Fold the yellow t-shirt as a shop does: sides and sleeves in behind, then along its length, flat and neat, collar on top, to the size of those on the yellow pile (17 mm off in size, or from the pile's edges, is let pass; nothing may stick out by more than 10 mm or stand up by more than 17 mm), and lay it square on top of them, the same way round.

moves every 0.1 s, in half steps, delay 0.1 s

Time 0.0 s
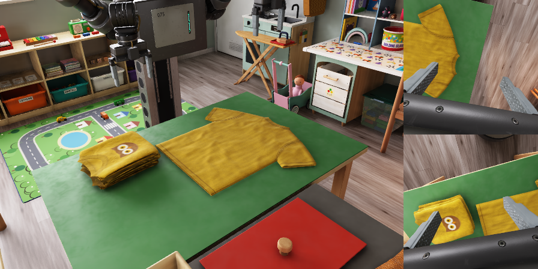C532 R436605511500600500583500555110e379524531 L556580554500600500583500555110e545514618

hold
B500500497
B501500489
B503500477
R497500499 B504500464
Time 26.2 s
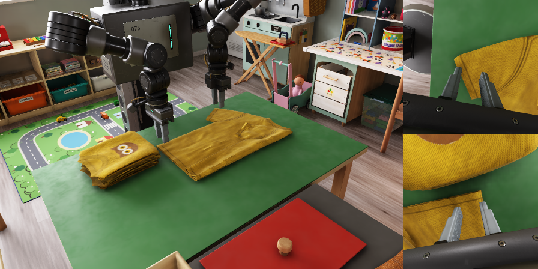C532 R458650487500600500442500581032e410552462 L509650549500600499558500418032e551536552

R500508500 L497508502
hold
hold
R498500501
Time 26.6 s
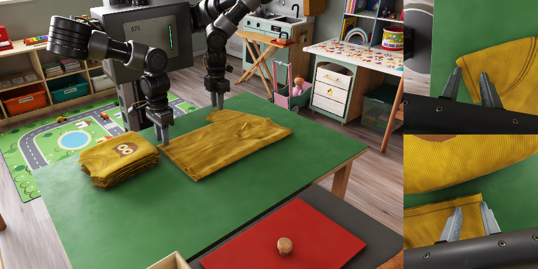C532 R458653487500600500442500581032e411554462 L508653550500600500558500419032e550538550

hold
R500502500 L501502502
R500506500 L503506501502500499500e506514499
R500510500 L503510501e512524498
R500514500 L502512499e514528497
R502514499 L502512499500498500500e511524496
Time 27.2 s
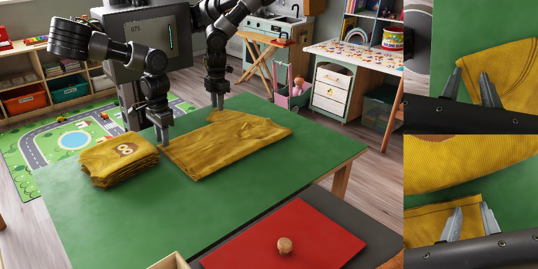C532 R458654487500600500442500581032e411554462 L508654550500600500558500418032e551540550

R500512500 L502512499e507518496
R499508498 L502508499e501512497
Le500506500
hold
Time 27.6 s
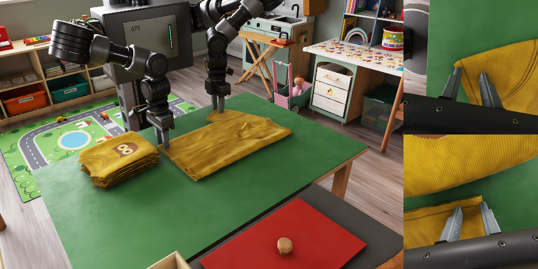C532 R458656487500600500442500581032e411556462 L508656549500600500559500419032e553544549

hold
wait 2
R500502500 L500502500
R500504500 L501504502
R501506502 L501504502
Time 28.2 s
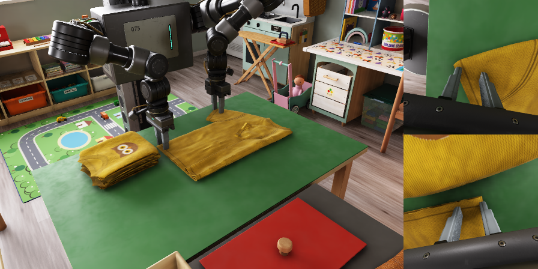C532 R458656487500600500442500581032e411556462 L508656549500600500559500419032e553544550

R501506502 L500504500
R500506500 L500504500
R500506500 L500506500
R500508500 L500506500
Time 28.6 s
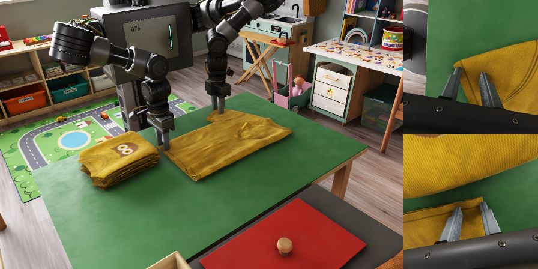C532 R458657487500600500442500581032e412557462 L508657550500600500559500419032e553545549

R500506500
hold
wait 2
R501506497 L501504497
R502506496501500502495 L502504496500500500495
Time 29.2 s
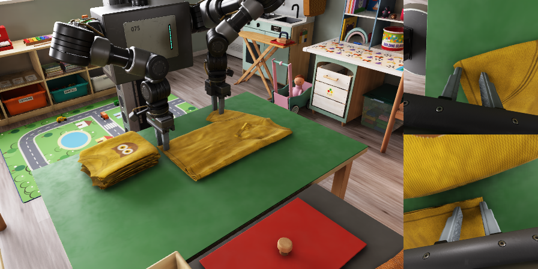C532 R458657487500600499442501581032e412557462 L508657550500600500559500419032e553546549

R504504495 L504504495
R504504495503500501490 L506504494500500500490
R503506494502500499490 L505504493
R502506496500500500497 L503504494500500500497
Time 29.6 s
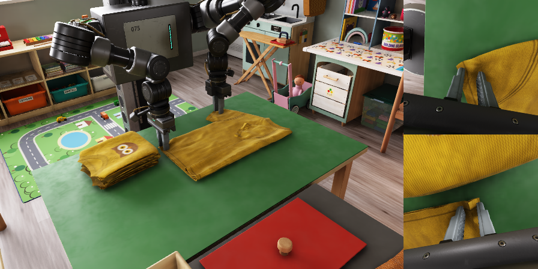C532 R458657486500600500442500581021e412557462 L509657549500600500559500419022e554546550

R502506496 L503504494
R503506494500500500496 L504506495499500498496
R505504493 L505504493
R505506493500500500495 L507504492500500500494
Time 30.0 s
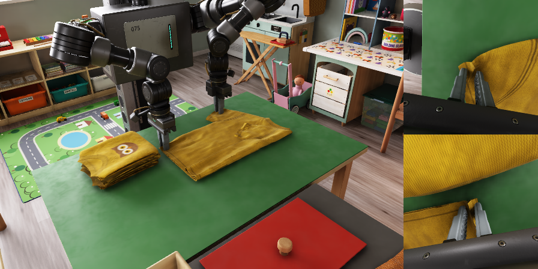C532 R459657485500600500442500581014e412558462 L509657548500600500558500419015e554546550

R505506493 L508506491
R503506494501500502495 L506504494500500500495
R502506496501500502495 L504504495499500498495
hold
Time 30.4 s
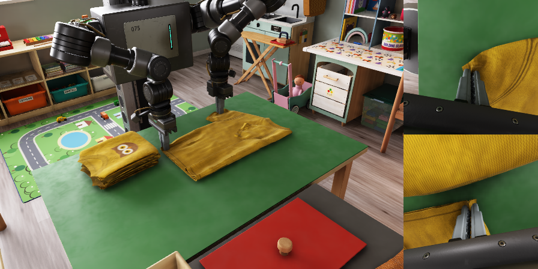C532 R460657484500600500442500581004e412558462 L510657547500600500558500419003e555546551

hold
L502506499
R499504498500500500490 L502506499500500500490
hold
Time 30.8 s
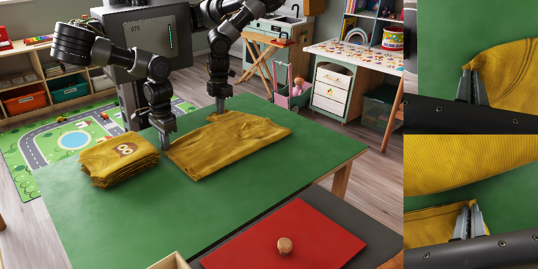C532 R460657484500600500442500581003e412558462 L510657547500600500559500419003e555546551

R499506498 L502504499
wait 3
L502506499
hold
hold
R501502497 L503498494
R502498496 L506488490e510500510
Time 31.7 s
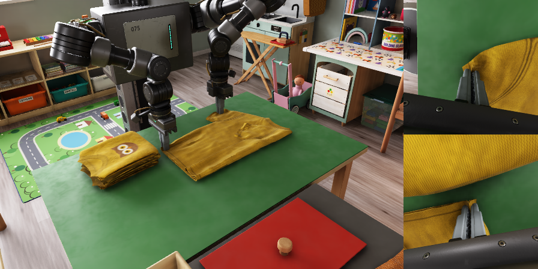C532 R460657484500600500442500581003e412558462 L510657547500600500559500419003e555546551

R504494495 L510480485e523502519
R504492495503500501500 L513476483503500501500
R504490495505500501500 L517472481504500502500
R505488493507500505500 L517468477505500504500
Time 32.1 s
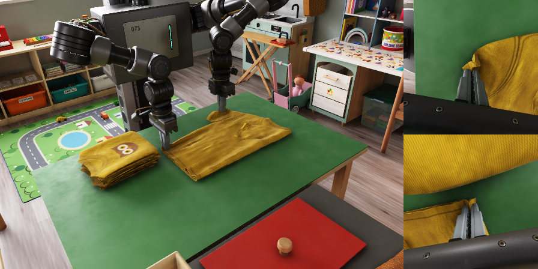C532 R461656483499600501442499581003e412557462 L513653544500600501558501419003e558545554

R504488491508500507500 L517464474507500505500
R507486492509500508500 L522462469507500505500
R508486491511500507500 L525456467508500507500
R508484491511500507500 L526454465508500507500
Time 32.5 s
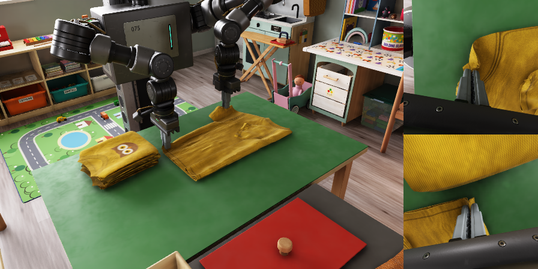C532 R462654482495600507442492581003e413556462 L516646539497600505558506419003e561540560

R507484489512500509500 L527452462510500506500
R509482488512500509500 L527454462510500506500
R508484486512500509500 L528454461510500506500
R509486488512500509500 L528460461509500508500e488480502
